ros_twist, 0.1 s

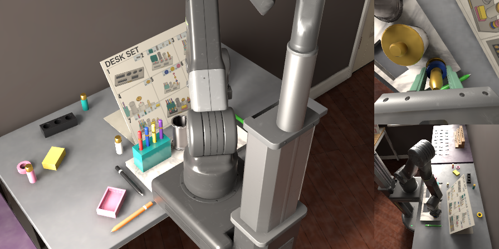R 312 -252 852, -1 -2 -100, 87 -50 0, 42. Base. Camera -598 584 1926, 59 -45 -67, -62 -78 -2

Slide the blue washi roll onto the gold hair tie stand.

twist: {linear: {x: -0.001, y: -0.001, z: -0.032}, angular: {x: 0.00, y: 0.00, z: 0.00}}
gripper: {position: 0.032}
cmd_vel: {linear: {x: 0.000, y: 0.000}, angular: {z: 0.00}}
